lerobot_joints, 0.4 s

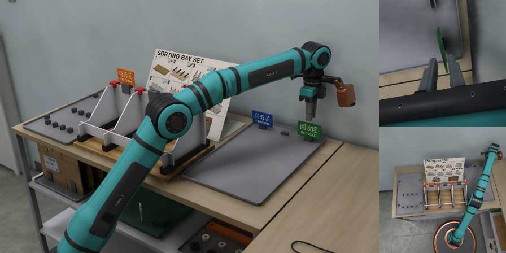R joints 38 36 49 0 95 63, 795 -573 110, 0 0 -100, 98 -19 0, 19. Base. Camera -730 -896 827, 79 42 -44, 45 -89 -5
{"j1.pos": 38.0, "j2.pos": 35.7, "j3.pos": 49.2, "j4.pos": 0.0, "j5.pos": 94.6, "j6.pos": 62.8, "grip.pos": 17, "forward.pos": 0.0, "left.pos": 0.0, "turn_left.pos": 0.0}

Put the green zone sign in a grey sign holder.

{"j1.pos": 37.9, "j2.pos": 35.6, "j3.pos": 50.1, "j4.pos": 0.0, "j5.pos": 93.8, "j6.pos": 62.9, "grip.pos": 17, "forward.pos": 0.0, "left.pos": -0.1, "turn_left.pos": 0.0}
